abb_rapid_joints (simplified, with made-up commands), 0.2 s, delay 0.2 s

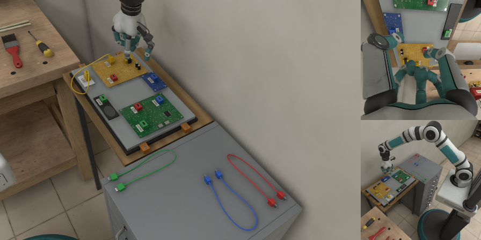R joints -12 44 81 8 57 -112, 659 155 188, -7 10 -99, -49 86 12, 55, tips 0 -66 147, 21 -7 147, -9 -15 109, 14 -19 85, -22 -7 147. Torso joints 811. Base. Camera 124 -575 853, 50 44 -74, 71 -70 6
MoveAbsJ [-11.8,44.4,81.1,7.8,57.2,-112.3], v10, fine, tool0;
g_MoveTo 55.3;
Set_thumb [0.0,-65.6,146.8];
Set_index [21.2,-6.6,146.7];
Set_middle [-9.4,-15.3,108.6];
Set_ring [13.9,-18.7,85.3];
Set_little [-21.5,-7.2,147.1];
Set_torso [810.5];
Set_base [0.0,0.0,0.0];

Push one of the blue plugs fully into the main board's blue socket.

MoveAbsJ [-3.6,42.5,84.9,11.6,59.8,-91.5], v200, fine, tool0;
g_MoveTo 57.2;
Set_index [21.4,-6.0,146.6];
Set_middle [-12.7,-18.0,97.4];
Set_ring [12.7,-17.2,93.0];
Set_little [-21.6,-7.3,147.0];
Set_base [-0.1,-0.1,0.0];
